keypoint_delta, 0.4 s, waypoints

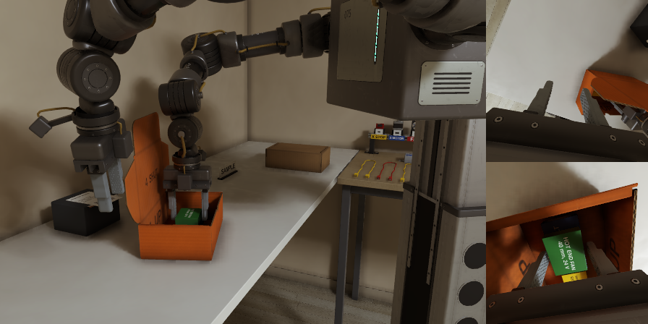R -134 349 895, 0 100 0, 100 0 -5, 66. L -225 209 627, 1 97 22, 5 -22 97, 48. Base. Camera 1191, 0 23 97, 100 0 0

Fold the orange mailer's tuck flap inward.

R499428499501500498502500503 L500500500 B500500500
